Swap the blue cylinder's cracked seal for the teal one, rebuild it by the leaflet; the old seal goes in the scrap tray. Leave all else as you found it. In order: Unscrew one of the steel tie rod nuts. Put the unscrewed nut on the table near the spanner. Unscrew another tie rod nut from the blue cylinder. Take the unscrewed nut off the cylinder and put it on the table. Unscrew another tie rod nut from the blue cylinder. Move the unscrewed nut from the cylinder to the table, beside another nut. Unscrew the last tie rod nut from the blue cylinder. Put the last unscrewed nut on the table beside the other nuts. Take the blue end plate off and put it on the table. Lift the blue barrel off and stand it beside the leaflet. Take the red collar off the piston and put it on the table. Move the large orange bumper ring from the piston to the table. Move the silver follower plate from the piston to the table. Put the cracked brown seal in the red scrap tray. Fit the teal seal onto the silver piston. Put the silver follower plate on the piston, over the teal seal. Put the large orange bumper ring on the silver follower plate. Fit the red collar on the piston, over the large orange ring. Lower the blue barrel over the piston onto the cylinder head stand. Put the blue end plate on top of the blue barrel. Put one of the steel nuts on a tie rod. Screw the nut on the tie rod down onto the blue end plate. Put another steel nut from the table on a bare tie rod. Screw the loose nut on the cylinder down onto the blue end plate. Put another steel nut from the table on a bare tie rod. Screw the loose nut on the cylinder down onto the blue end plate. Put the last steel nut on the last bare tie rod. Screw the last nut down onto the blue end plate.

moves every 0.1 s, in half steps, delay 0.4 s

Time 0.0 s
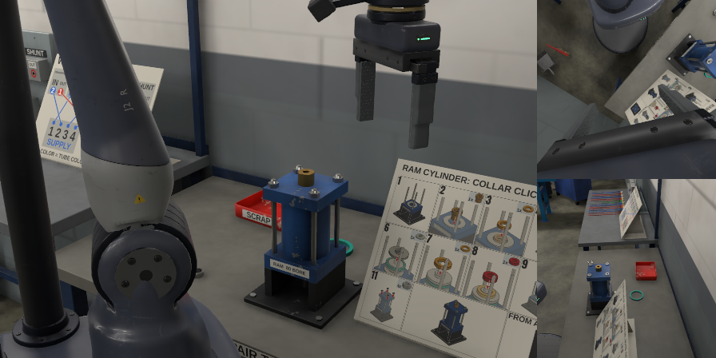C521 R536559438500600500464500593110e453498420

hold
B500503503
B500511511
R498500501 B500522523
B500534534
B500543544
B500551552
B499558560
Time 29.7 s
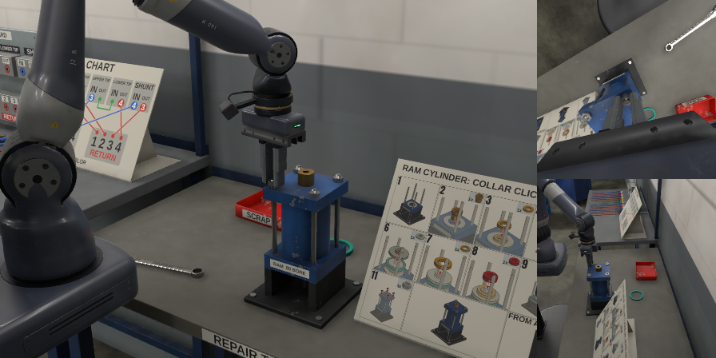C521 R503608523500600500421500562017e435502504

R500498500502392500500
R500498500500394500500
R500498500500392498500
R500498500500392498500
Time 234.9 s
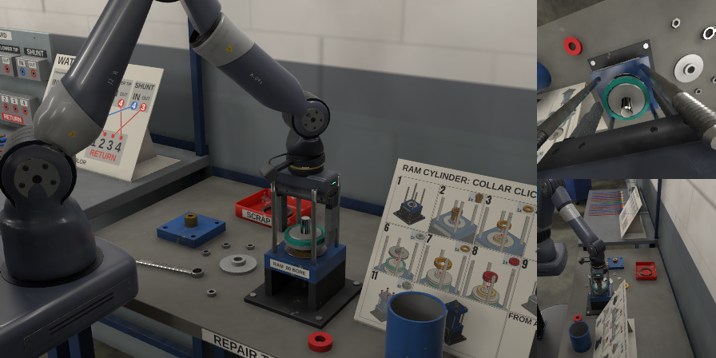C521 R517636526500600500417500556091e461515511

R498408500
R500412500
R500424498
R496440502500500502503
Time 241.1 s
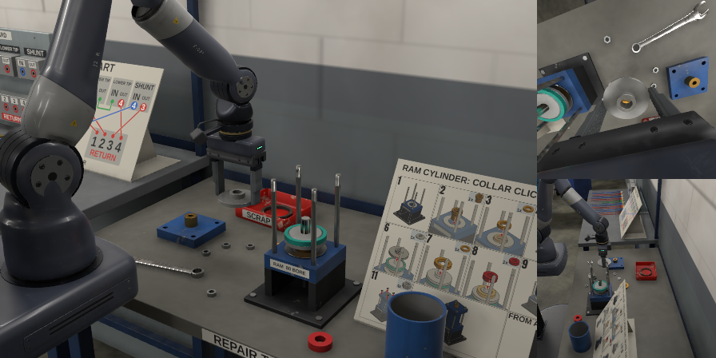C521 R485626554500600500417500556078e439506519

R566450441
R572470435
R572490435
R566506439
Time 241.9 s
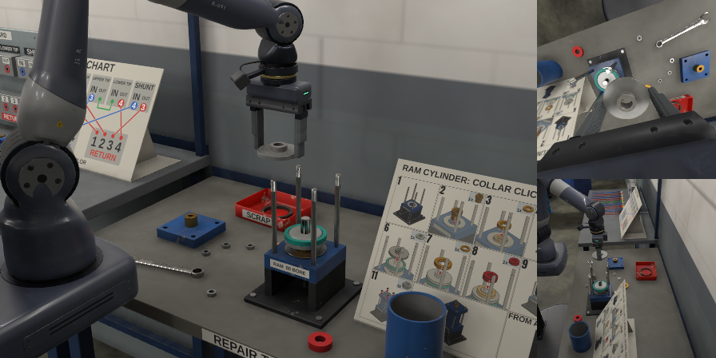C521 R507598535499600500417499556078e436502507

R502554498
R498568498
R498570500
R498562500
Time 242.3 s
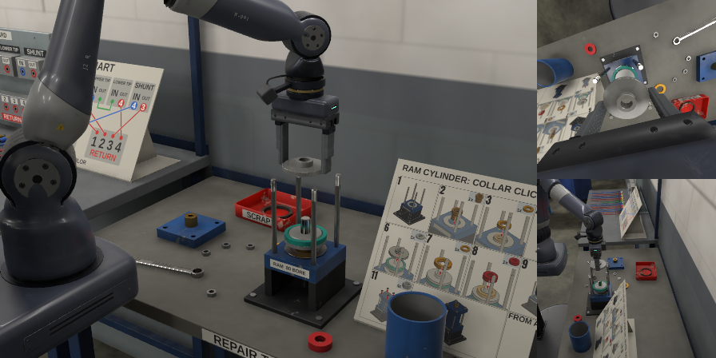C521 R517603526499600500417499556078e444505506

R498546500
R498532498
R500516498
hold
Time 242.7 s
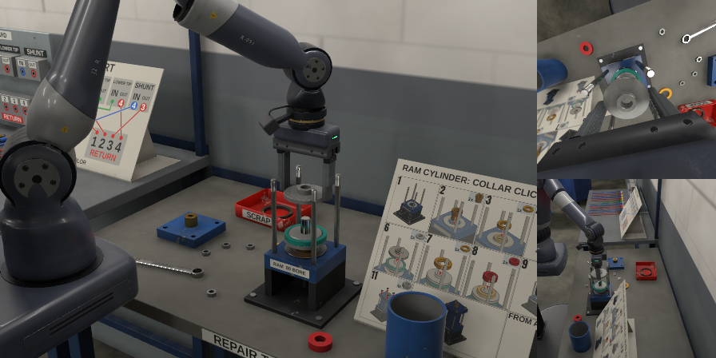C521 R517617526500600500417500556078e451509508

hold
hold
R498498500
hold
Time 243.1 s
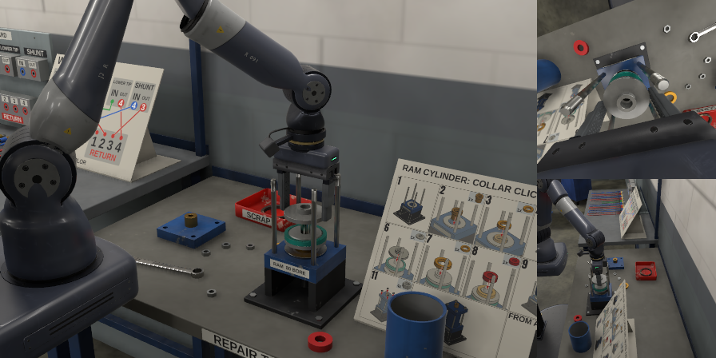C521 R517625526500600500417500556078e455511509

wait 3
R500498500
R500500500
R500504500
R498508500
R498510500
R498510498
R500508498
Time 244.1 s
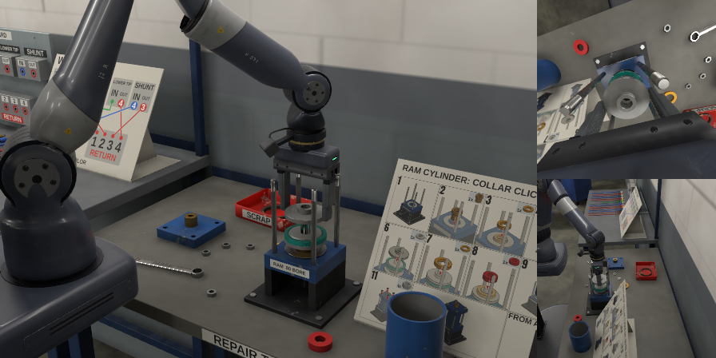C521 R517625526500600500417500556078e455511509

R500508500
R500508500
R498508500
R498508500
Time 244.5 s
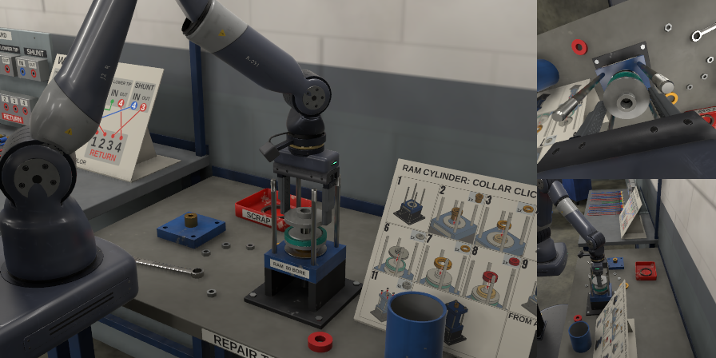C521 R517627526500600500417500556078e456512509

R498510500
R500510498
R500508498
R498508500
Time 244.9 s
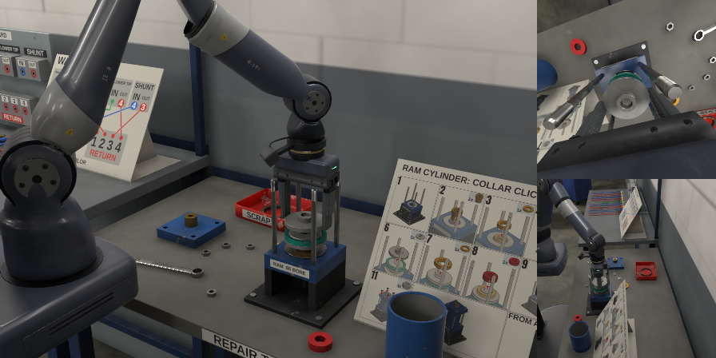C521 R517629526500600500417500556078e457513509

R498508500
R500508498
R500506498
hold
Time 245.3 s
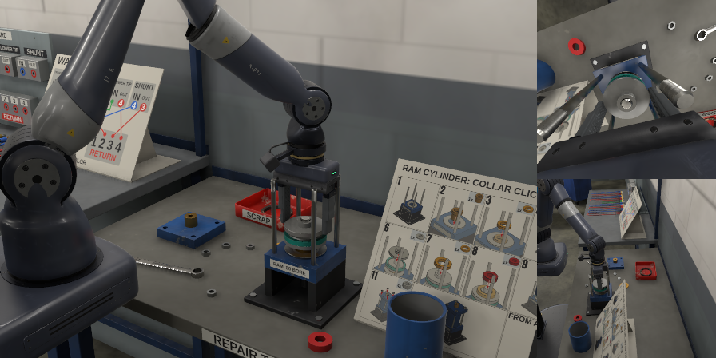C521 R517632526500600500417500556078e459514510

hold
hold
hold
hold
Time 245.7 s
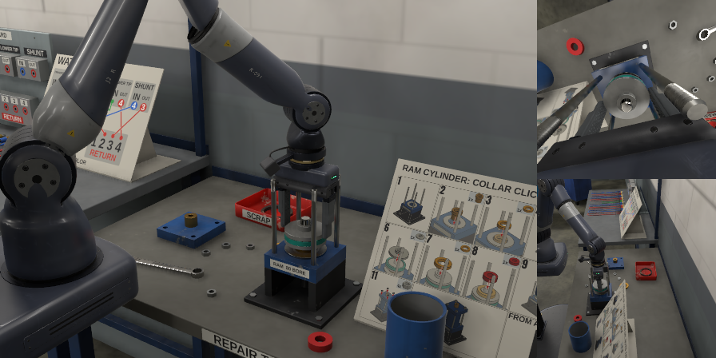C521 R517633526500600500417500556078e460514510

R498502500500500500513
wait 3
R500488500
R500468500
R500446500
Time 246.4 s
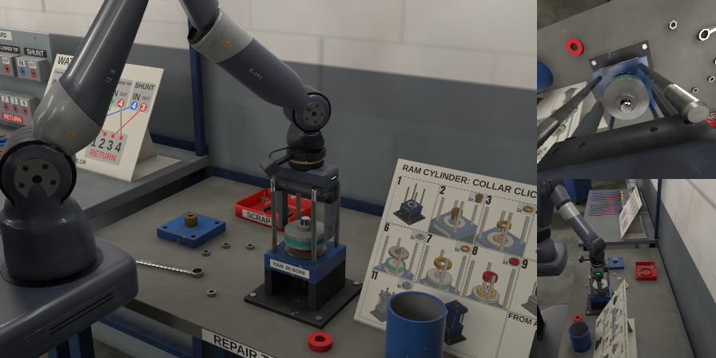C521 R517634526500600500417500556091e460514510

R498428498
R498416498
R500410500
R500416500
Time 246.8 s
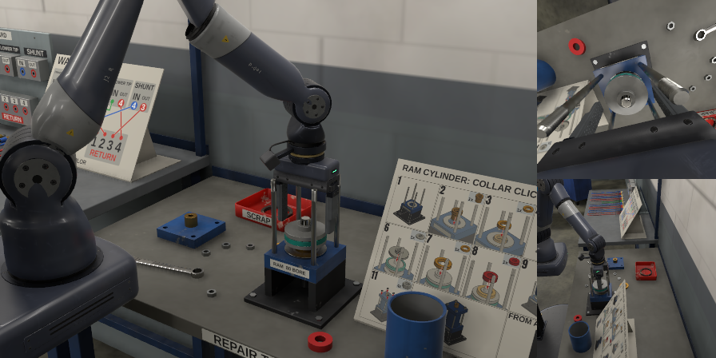C521 R517629526500600500417500556091e458513510

R500432500
R499448508500500500477
R495466522
R491476543
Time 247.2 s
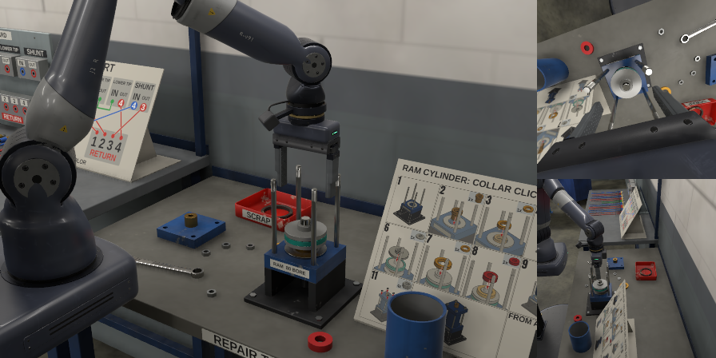C521 R517611526500600500417500556091e449508507

R486482563
R483492581
R482506591
R480526596
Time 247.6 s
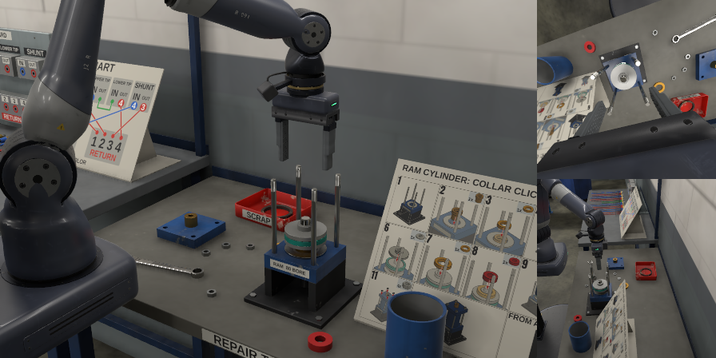C521 R517601529500600500417500556076e444505506

R482546589
R483566573
R486580561
R489590549
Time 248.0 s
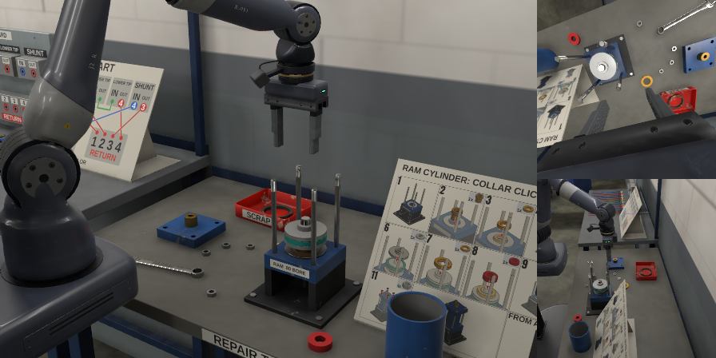C521 R513600548500600500417500556068e443506512

R491596539
R494598526
R493602520
R497600514
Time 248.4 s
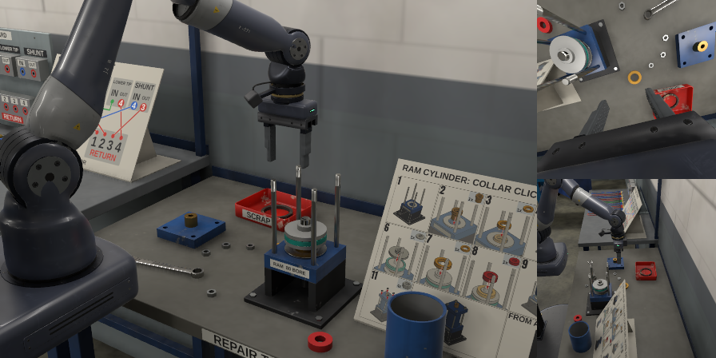C521 R510616563500600500417500556068e449511522

R497600508
R498590504
R498574502
R498556500
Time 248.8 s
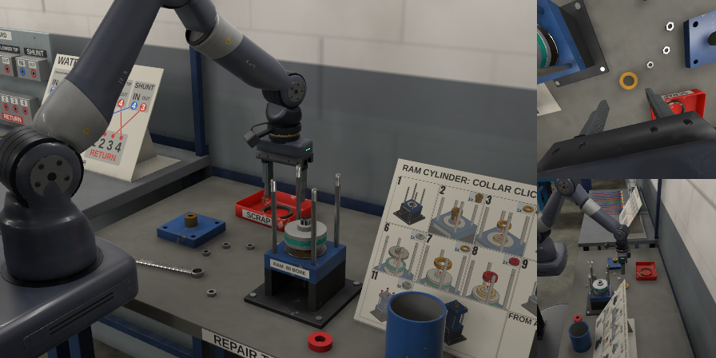C521 R509638570500600500417500556068e457520532

R498540498
R500524498
hold
hold
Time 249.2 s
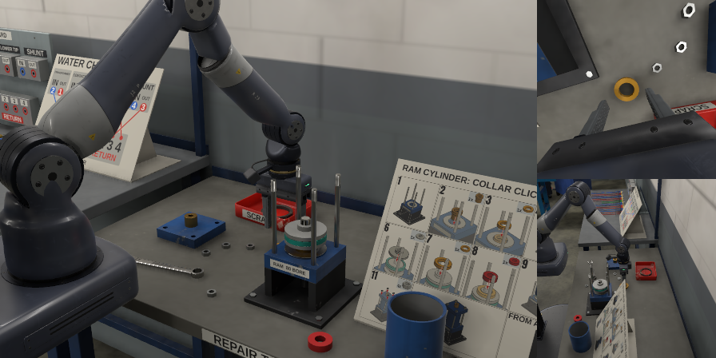C521 R508657571500600500417500556068e465531539

hold
hold
hold
R500512498
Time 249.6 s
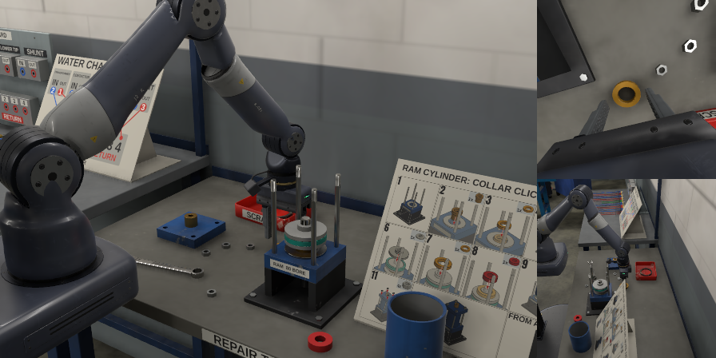C521 R509661571500600500417500556068e467535540

R500524498
R498526498
R498518500
R500510500
R500502498
hold
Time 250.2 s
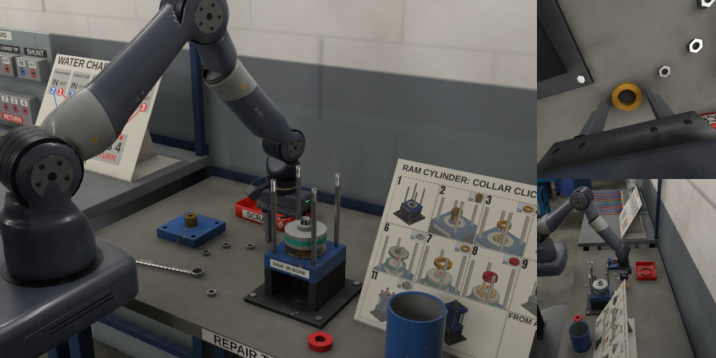C521 R509665571500600500417500556068e468537541

R498498498500500500471
hold
hold
hold
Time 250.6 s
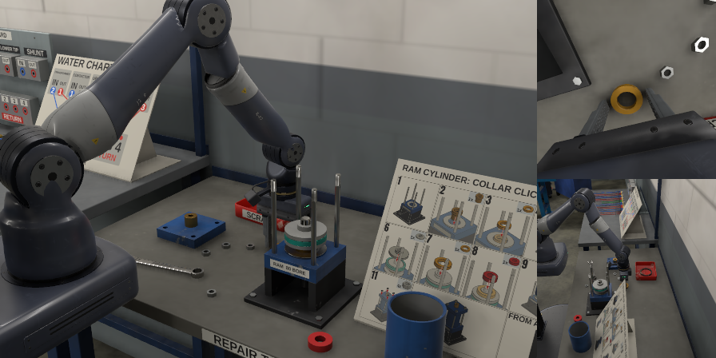C521 R509667571500600500417500556068e469538542

hold
hold
hold
hold
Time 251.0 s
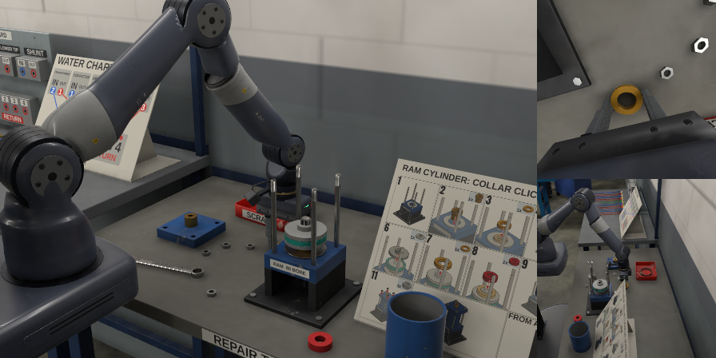C521 R508667571500600500417500556053e469538542

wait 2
R500478498
R500454498
R500432498
R498418500
R500404500
R500396498
R499394492
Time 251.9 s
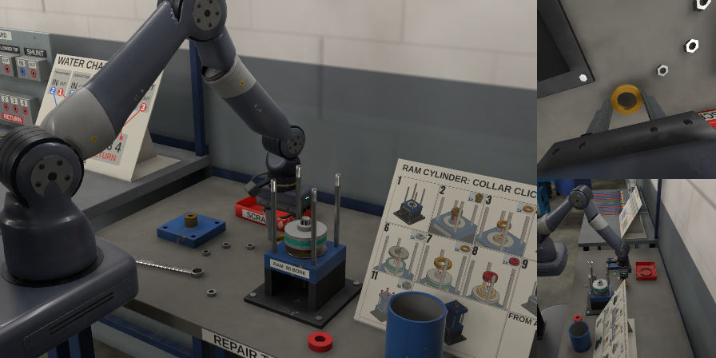C521 R509660571500600500417500556053e468535540

R501394490
R503394482
R504396474
R507400461
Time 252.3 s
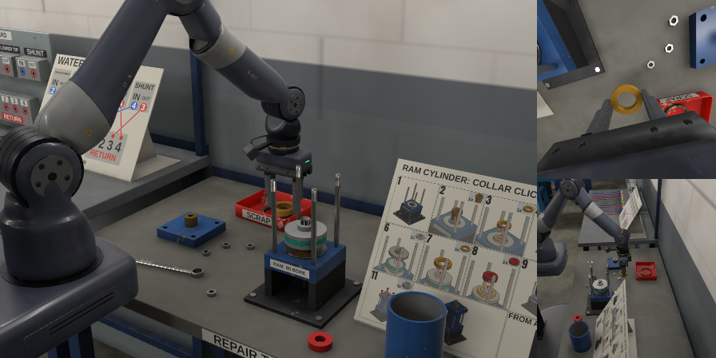C521 R509639571500600500417500556053e460524534

R509406449
R512420435
R515434421
R518458409
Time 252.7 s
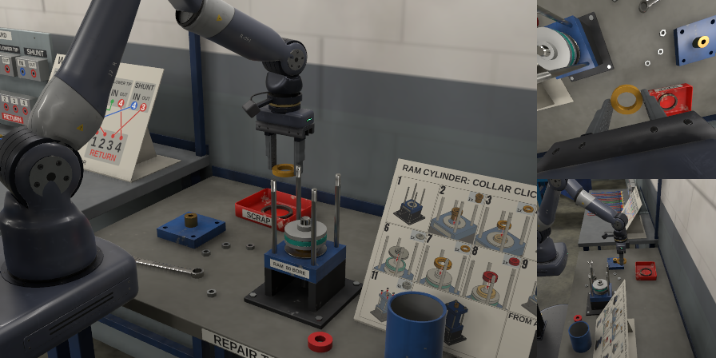C521 R509616566500600500417500556053e451514526

R519476400
R518496405
R516508413
R513518429
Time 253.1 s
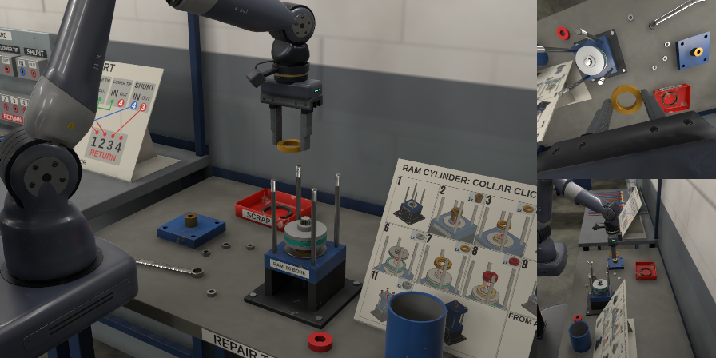C521 R512600551500600500417500556053e444507516

R509522447
R504534472
R501546490
R500562498
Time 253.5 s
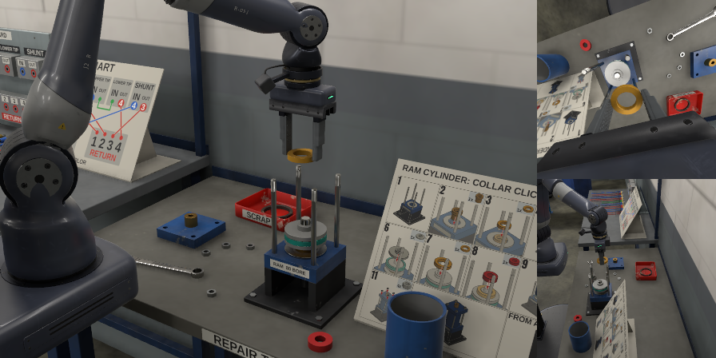C521 R516600529500600501417499556053e443505507

R498576498
R500576500
R500566500
R498548500
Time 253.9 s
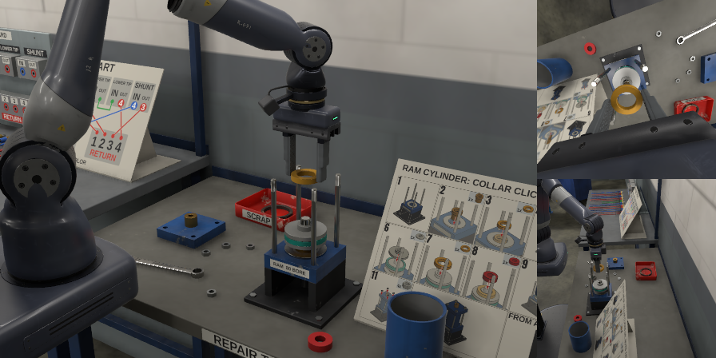C521 R517608525500600500417500556053e446506506

R498532500
R500516500
hold
hold
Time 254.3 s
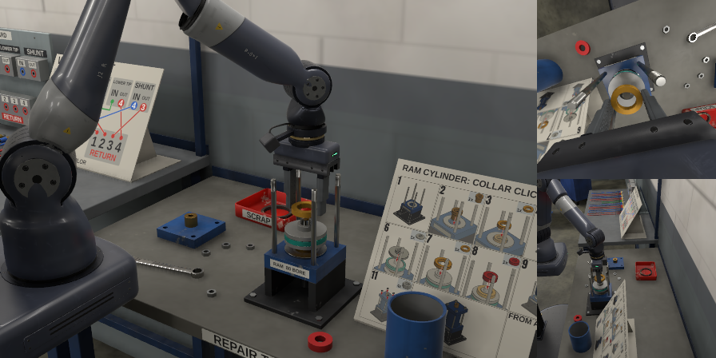C521 R517624525499600500417500556053e454510508

R498498498
hold
hold
hold
hold
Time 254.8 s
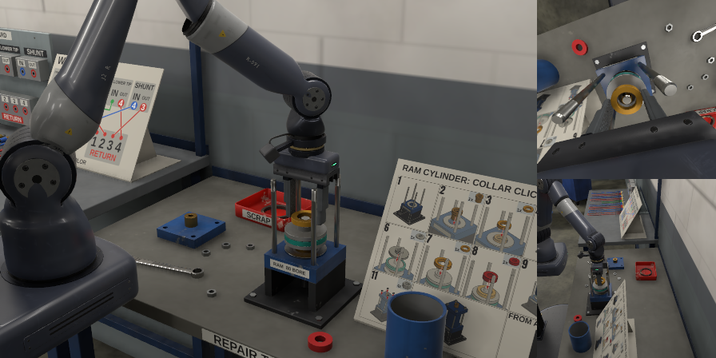C521 R517627526500600500417500556053e456512509

hold
R500502500
R500506500
R498508500
R498508500
R498508500
R500508498
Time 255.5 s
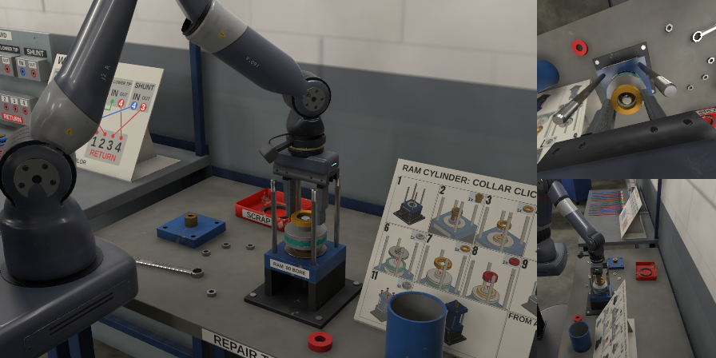C521 R517627525500600500417500556053e456512509

R500508498
R500510500
R498508500
hold
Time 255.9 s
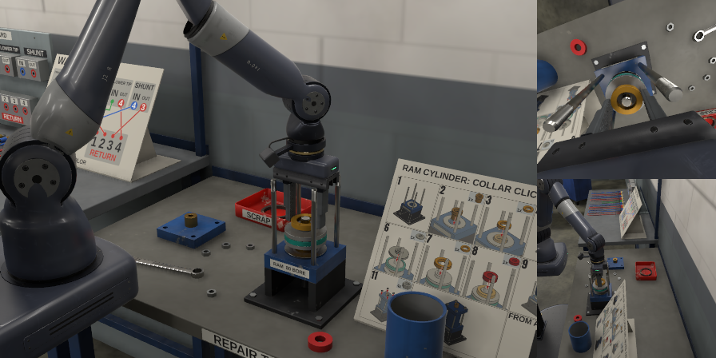C521 R517629526500600500417500556053e457513509

hold
hold
hold
hold
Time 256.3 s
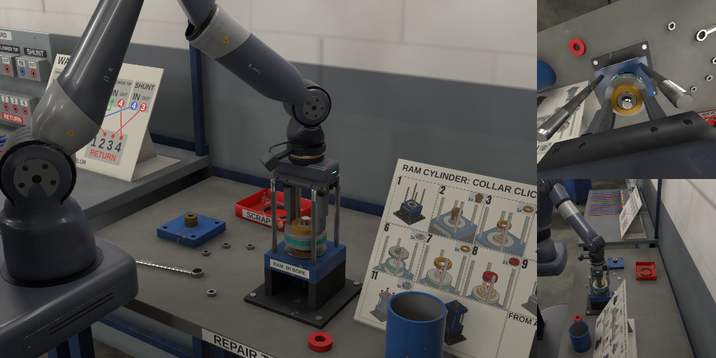C521 R517631525500600500417500556053e458513510

R500500500
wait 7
R500500500500500500512
hold
hold
R498498498
R498494498
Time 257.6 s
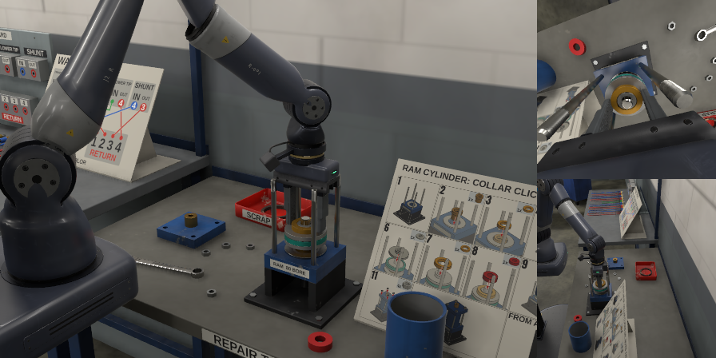C521 R517631526500600500417500556054e458513510

R498478498
R498460500
R498438500
R498422500
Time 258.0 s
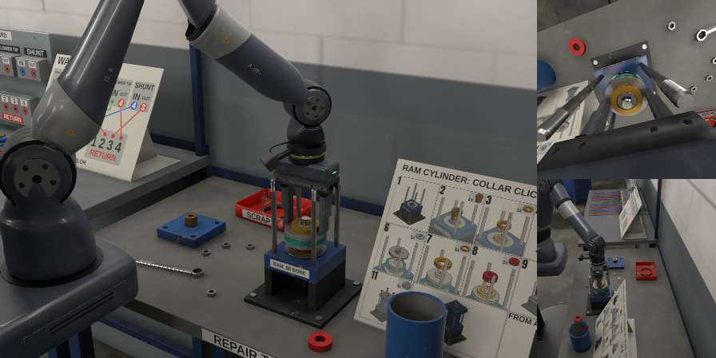C521 R517631525500600500417500556065e458513510

R500414500
R500418500
R500432498
R500448494500500500491
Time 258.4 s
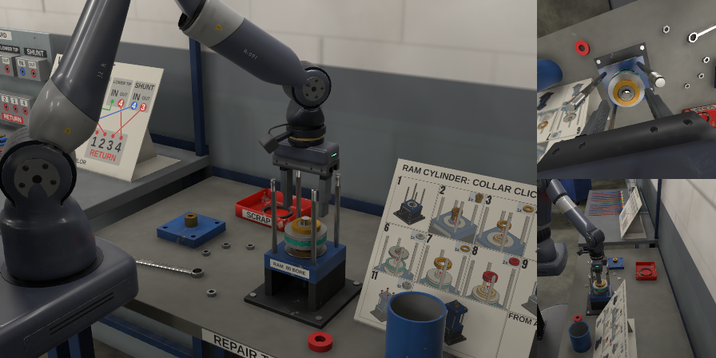C521 R517621526500600500417500556065e454510508

R503466478
R503482460
R506490437
R507494421
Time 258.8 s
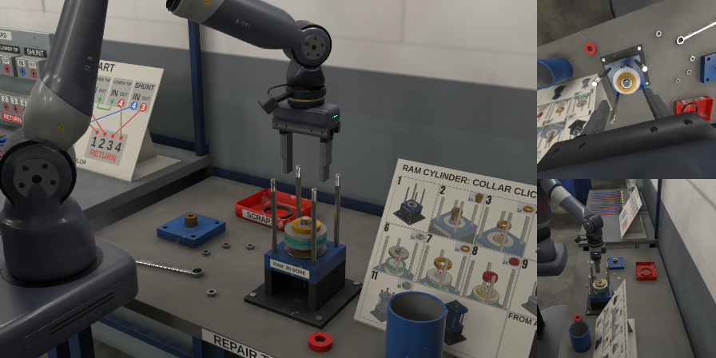C521 R517604525500600500417500556065e445506506

R508500407
R509512401
R508532405
R506550415
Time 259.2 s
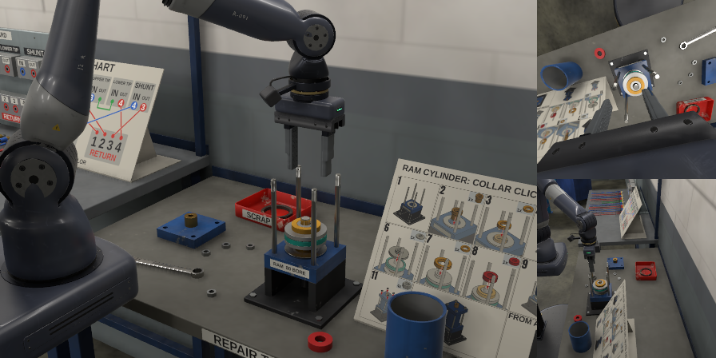C521 R518600515500600500417500556056e443504503

R505570431
R505582452
R502594472
R501600488
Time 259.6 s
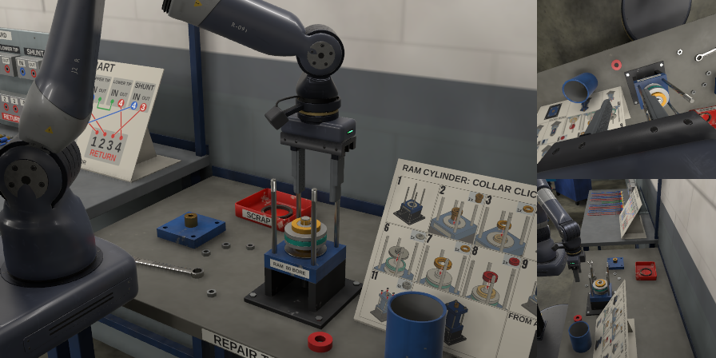C521 R520605494500600501417500556056e445505496

R500602498
R498602500
R498598500
R498594500
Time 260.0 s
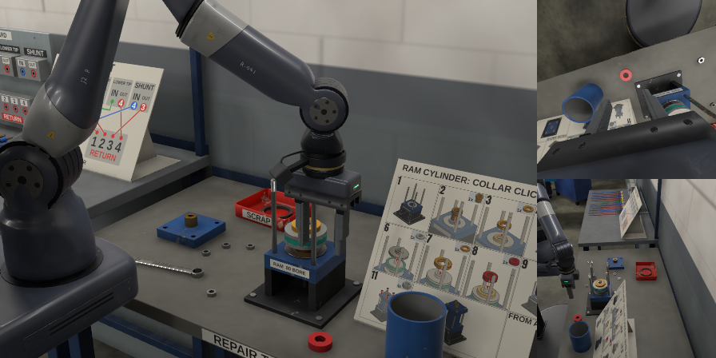C521 R521624485500600500417499556056e455510492

R500578500
R498562500
R498546500
R498530500
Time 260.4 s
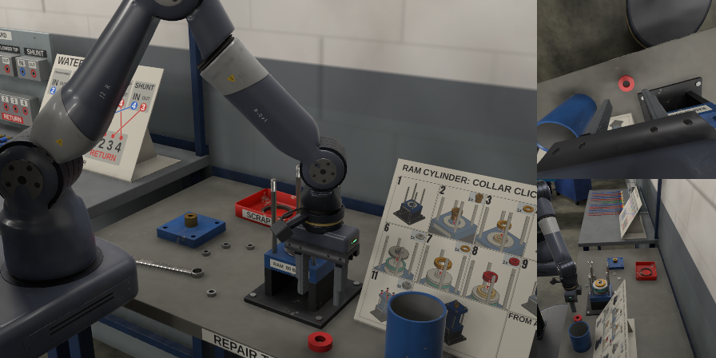C521 R521647485500600500417500556056e468519490

R500514500
hold
hold
hold
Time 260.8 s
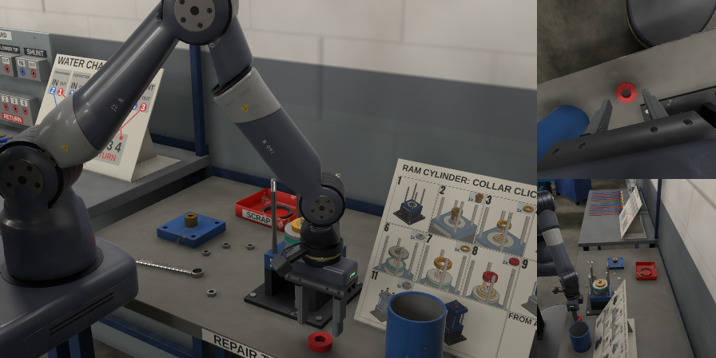C521 R521660485500600500417500556056e476528490

hold
R500514500
R500528500
R500530500
R498522500
R498512500
